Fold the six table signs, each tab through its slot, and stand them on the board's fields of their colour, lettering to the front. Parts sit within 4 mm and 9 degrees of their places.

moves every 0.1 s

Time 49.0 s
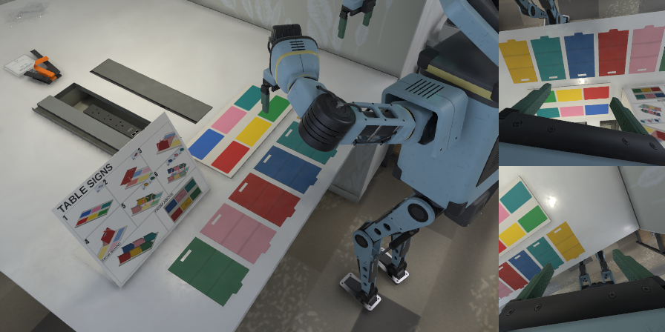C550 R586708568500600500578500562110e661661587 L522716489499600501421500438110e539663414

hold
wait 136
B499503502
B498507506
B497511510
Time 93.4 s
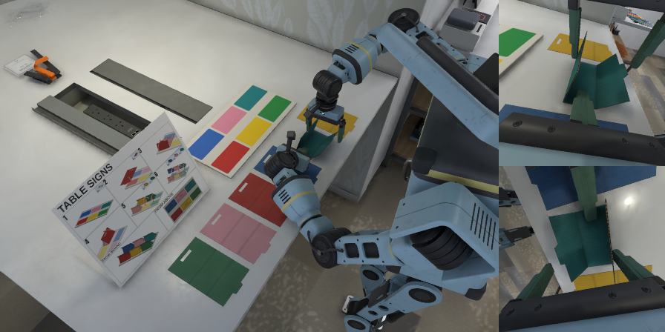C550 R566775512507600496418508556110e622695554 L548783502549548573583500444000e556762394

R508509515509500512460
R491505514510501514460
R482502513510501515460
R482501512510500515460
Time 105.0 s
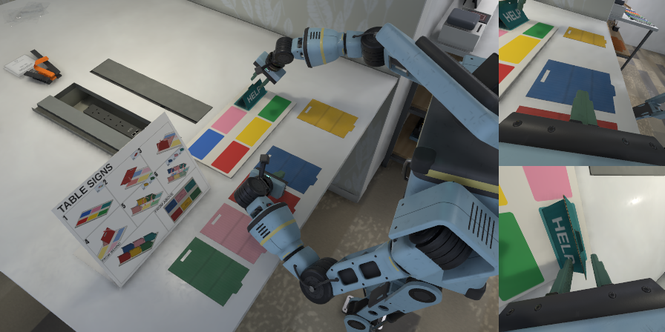C550 R506772578457586527427449546034e601704542 L525775469548550572583500445000e546762370

hold
hold
hold
hold
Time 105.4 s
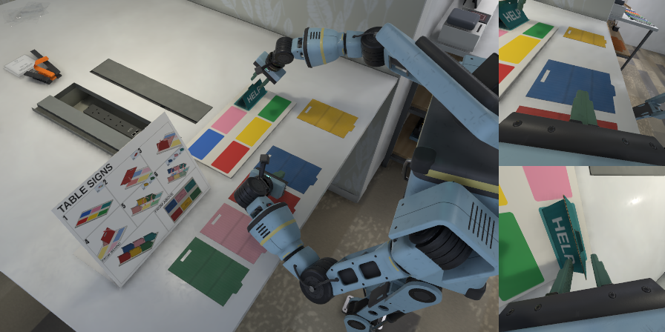C550 R506772578457586527427449546034e601704542 L525775469548550572583500445000e546762370

hold
hold
hold
hold
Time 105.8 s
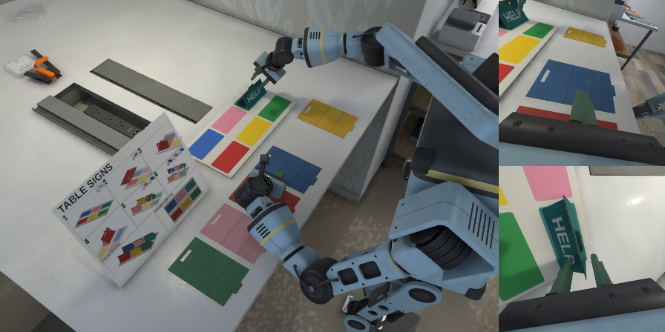C550 R506772578457586527427449546034e601704542 L525775469548550572583500445000e546762370

R501484500499500498510
R502469496498500496500 L500501500
R507471481497500496500
R514487463497500495500 L500502500
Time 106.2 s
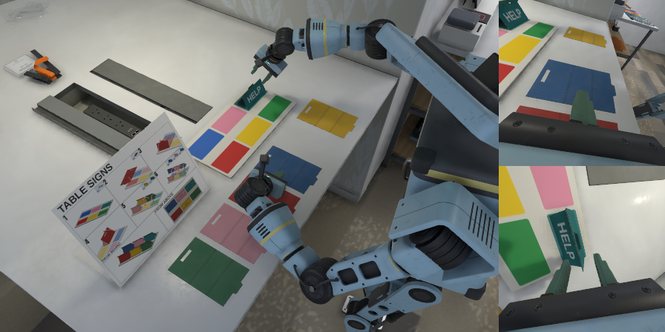C550 R507762575461589524425454548044e602698543 L525775469548550572583500445000e546762370

R519499453497500494500e515483510
R520505448496500494500e511486507 L500501500
R520509447496500494500e508492505 L500502500
R521511447496500494500e504495503
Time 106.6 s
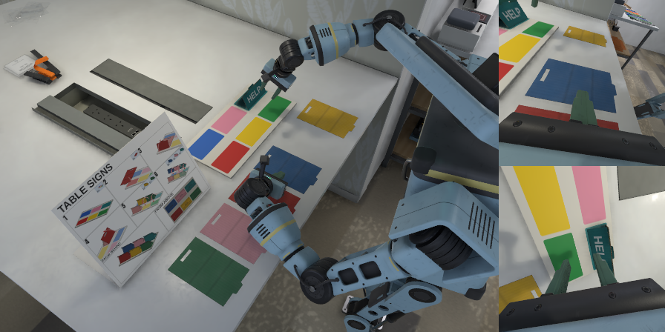C550 R516764554468593520422463550044e608693547 L525776469548550572583500445000e547762370

R521511447496500494500 L500501500
R520509447496500494500 L500500500
R521511446496500494500 L500502500
R521510446496500494500
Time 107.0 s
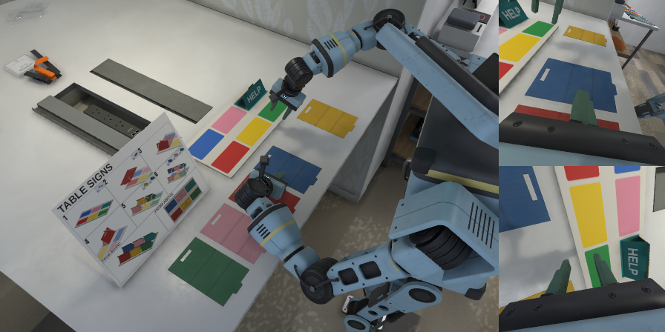C550 R526768528477596514419473552044e608692547 L525777469548550572583500445000e547762370

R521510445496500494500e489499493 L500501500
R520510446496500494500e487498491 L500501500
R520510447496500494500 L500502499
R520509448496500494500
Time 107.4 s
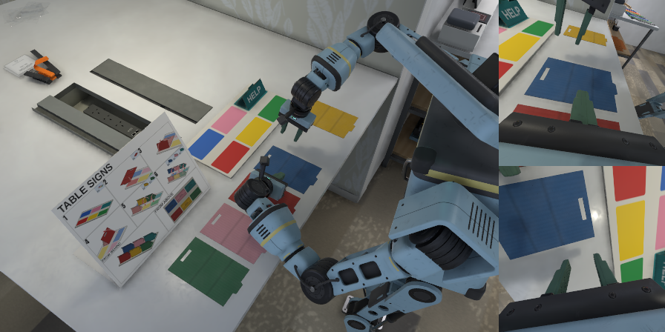C550 R534772507485598510417482553044e603692543 L525777469548550572583500445000e547762370

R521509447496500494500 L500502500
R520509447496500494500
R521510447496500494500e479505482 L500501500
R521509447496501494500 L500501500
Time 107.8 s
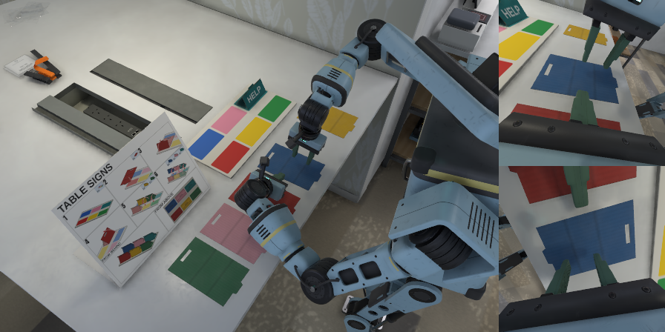C550 R543776484494600504416492554044e595694537 L525778469548550572583500445000e547763370

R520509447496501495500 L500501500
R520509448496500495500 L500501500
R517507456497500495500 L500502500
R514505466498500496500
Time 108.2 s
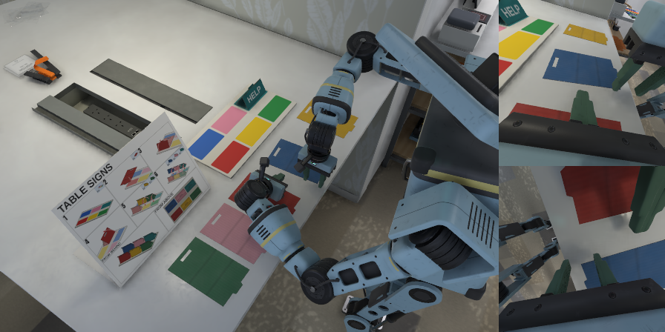C550 R552780461502600499417502555044e586699527 L525778469548550572583500445000e547763370

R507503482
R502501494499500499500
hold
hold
